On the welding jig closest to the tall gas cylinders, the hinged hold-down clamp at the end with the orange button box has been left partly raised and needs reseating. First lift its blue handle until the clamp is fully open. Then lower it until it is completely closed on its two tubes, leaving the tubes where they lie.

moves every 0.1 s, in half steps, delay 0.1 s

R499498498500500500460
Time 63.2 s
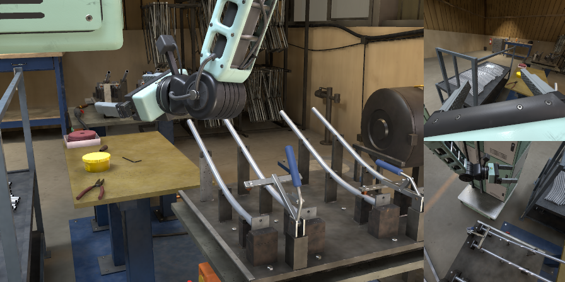C515 R457531459427507568563468571110e523447403

R516504498494504499460
R544510500488510497460
R579518499478516494500
R604522496470522493460
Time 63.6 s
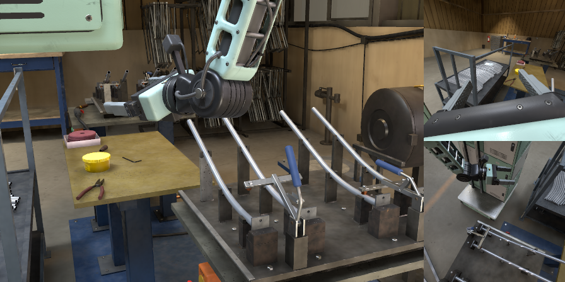C515 R465533459431513571566473570071e525444400

R617526493466524491489e511456472
R620528494466526491500
R619528497466524491500
R621528495464526492500
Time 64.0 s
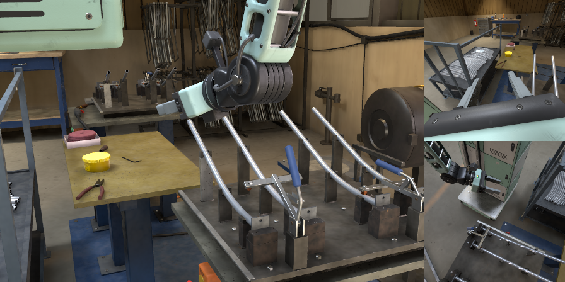C515 R488539458444533576576484563060e527436395

R622526494464526492500
R620526491466526491500e494470489
R621526493466526491500e491474494
R620528491464526489500e488482501
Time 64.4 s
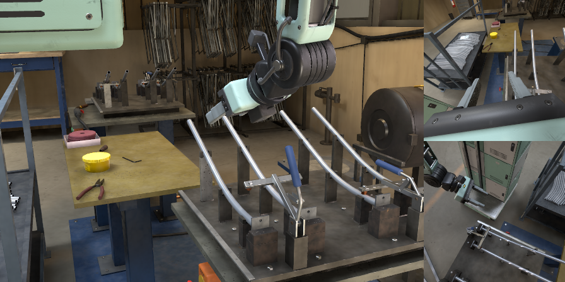C515 R511544456459553574585493552060e527431392

R620526491466524491500e491486502
R619526489466524491500
R611524488468524491500
R594520490471520491500
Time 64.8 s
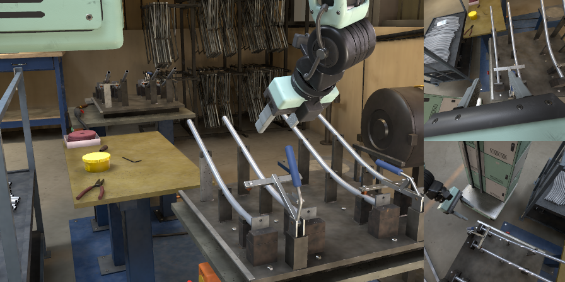C515 R534549454473571565592499539060e526429392

R565512494481514494500
R530504497490508497500
hold
R497498500
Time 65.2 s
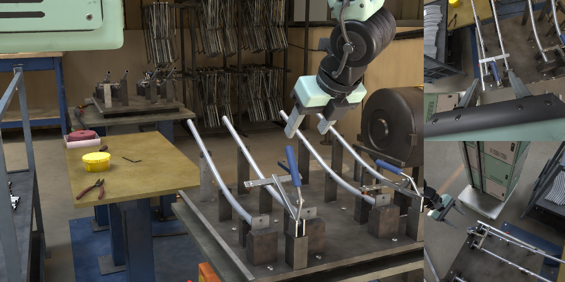C515 R543551453479577560594500533060e525430394

hold
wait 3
R494496499
hold
hold
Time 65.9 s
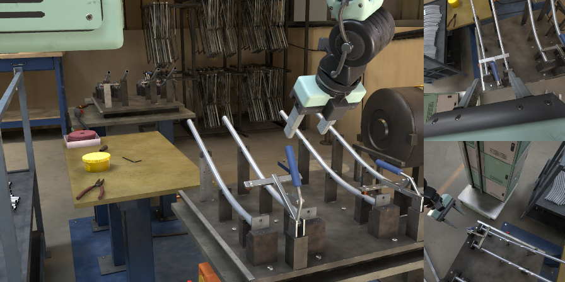C515 R543551453479577560595500533060e525430394

hold
R489530523
R480560544
R473584562e492582546
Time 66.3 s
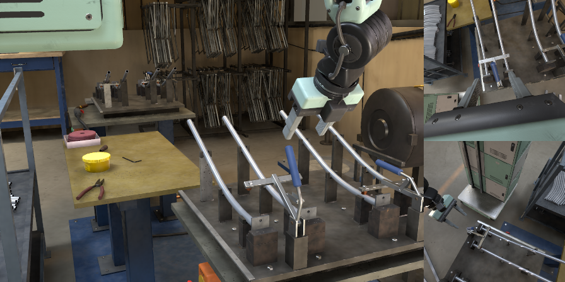C515 R541556457479577560594500533060e525435396

R476582562
R476574555
R480560544
R489532526
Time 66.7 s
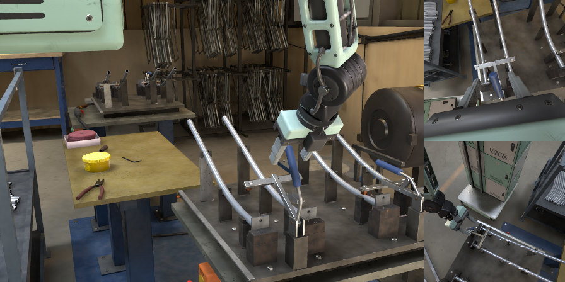C515 R537571468479577560594500533060e523450403

R496512511
hold
R499498498500500500460
R497496500500500500460
R497498500500500500460
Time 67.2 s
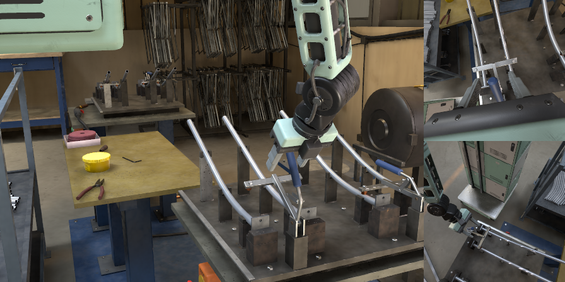C515 R537573469479577560594500533060e523452404

hold
R499498498499500498460
R499498498499500498473
hold
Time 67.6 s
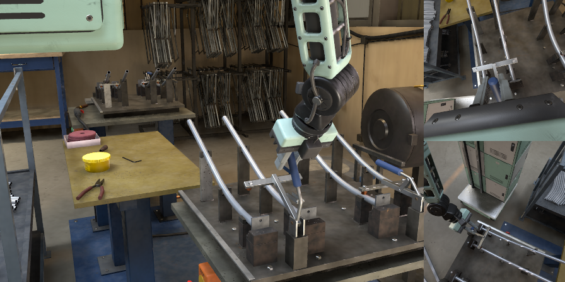C515 R536573469479577560594500533020e523451404

hold
R494498499
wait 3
R501494482507500502500
R507490462514500505500
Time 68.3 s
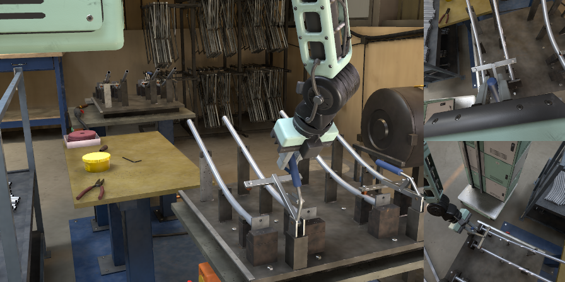C515 R537572469479576561594500533015e524452403

R518490437522500509500
R522496422524500509500e560512436
R525508412524500509500e560528433
R524518418524500509500e556544434
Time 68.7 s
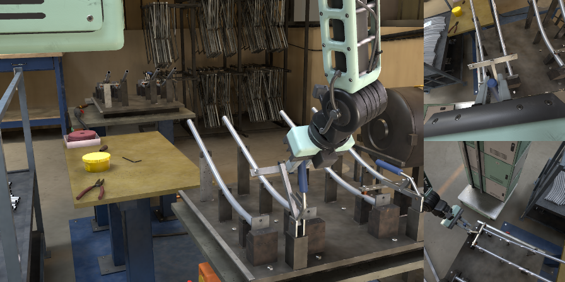C515 R541571457475563573594500533015e535454392

R519524431520500507500e544548445
R512522449515500504500
R503516470
R498510484
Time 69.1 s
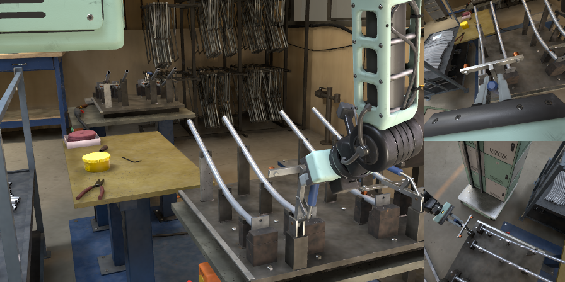C515 R544574449472553580594500533015e541461383

hold
hold
R491500504492500496500
R483490525486500495500
R473482555482500493500
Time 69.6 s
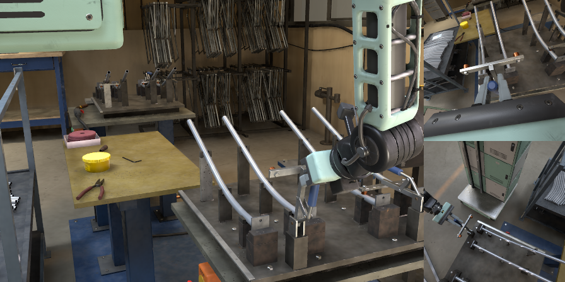C515 R544574449473557578595500533015e540459385

R463478582485500493500
R458486595488500494500
R458500601489500496500e446502565
R460518597489498496500e443520564
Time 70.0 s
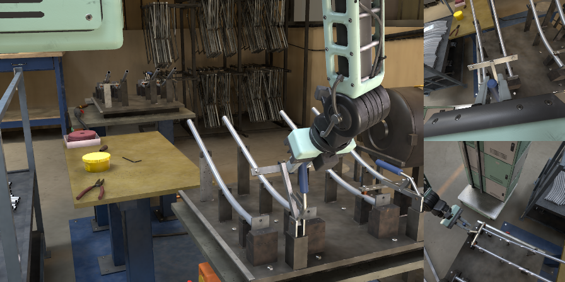C515 R539571465476566571594500533015e531454396

R460532594486500495500e442534563
R464546586486500495500e444550556
R467554574486500495500e443562554
R473560562488500497500
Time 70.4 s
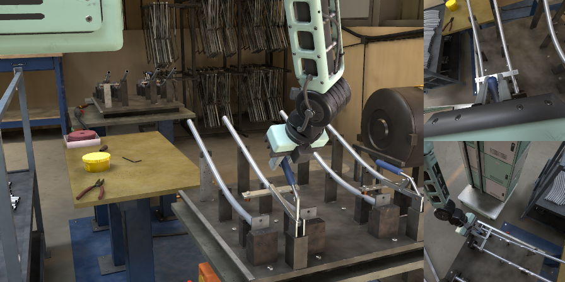C515 R533578482478574564594499533015e520462408

R477558547486500495500
R483556535486502495500
R486550525486500495500
R489544518488500497500
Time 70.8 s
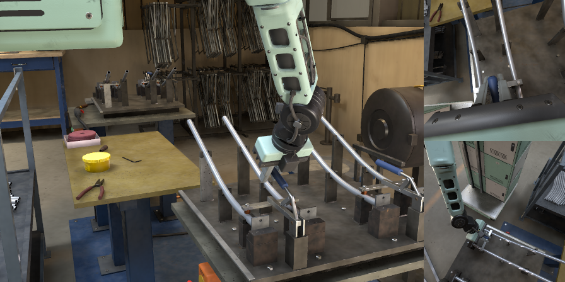C515 R530589489481581556594499533015e510473415

R491540512488500497500
R493538508486502495500
R493538508486502495500
hold
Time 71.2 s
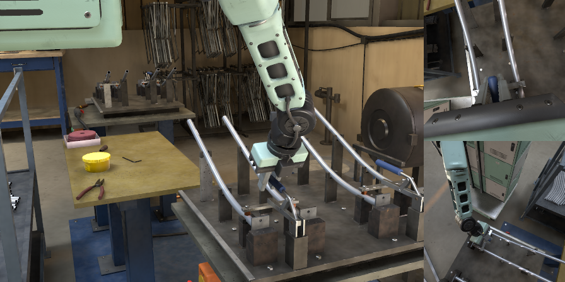C515 R529594491484586548594500533015e503480418

R494514502497500500500
hold
hold
R496498498500500500535
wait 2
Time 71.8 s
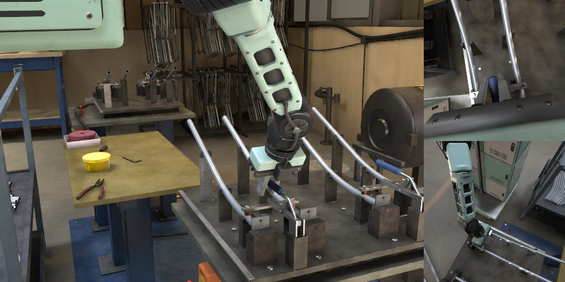C515 R529596491484587546594500533015e502483418

hold
hold
hold
R500494497
R505472484504502502500
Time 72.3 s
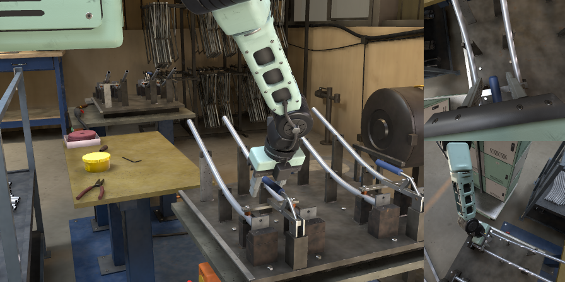C515 R529596491484587546594500533050e502482418

R512444469508502504500
R516418454512500503500e553388481
R515406447512498503500
R517400443514500505500
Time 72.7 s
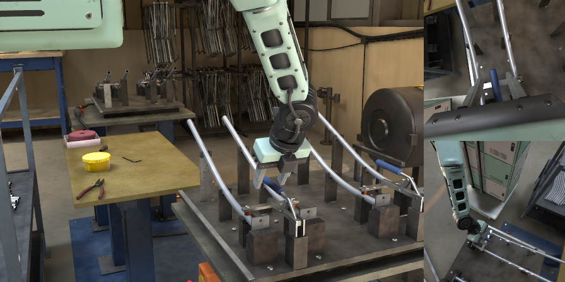C515 R531585485483584551594499533050e511464415

R518398444512500506500
R518402444512500506500e540404453
R516410451512498506500e528416457
R509442466
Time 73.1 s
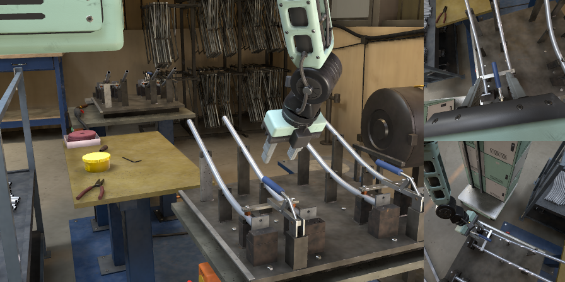C515 R535566474480579558595500532050e519445405

R502474486
hold
hold
hold
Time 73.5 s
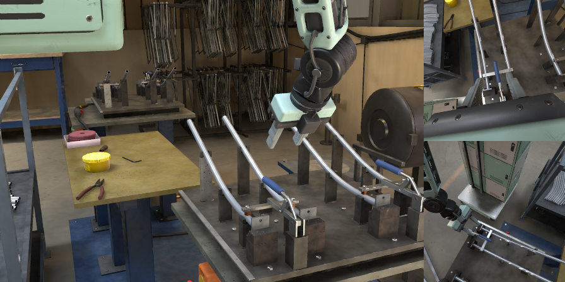C515 R536561471479577560594500533050e520442404

hold
R499498498502500499500
hold
hold
hold
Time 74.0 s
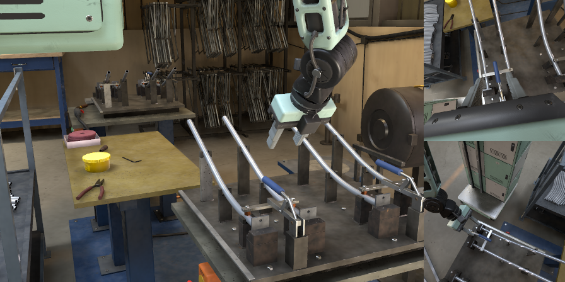C515 R536561471479577560594500533050e520442404

hold
hold
hold
hold
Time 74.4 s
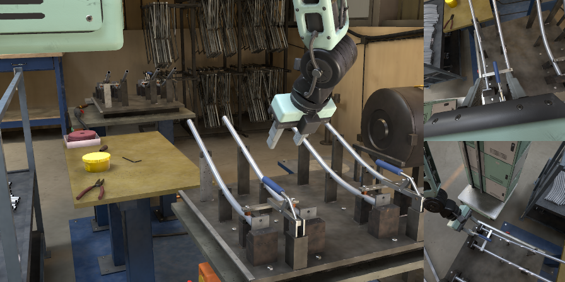C515 R536561471479577560594500533050e520442404

hold
hold
hold
hold
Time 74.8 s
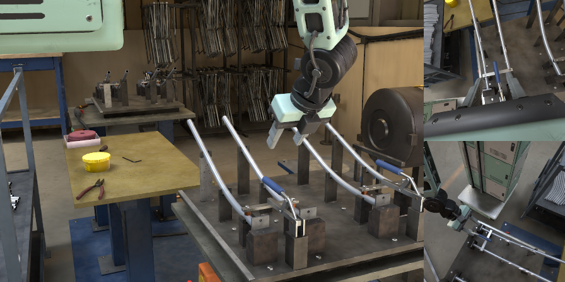C515 R536561471479577560594500533050e520442404

done
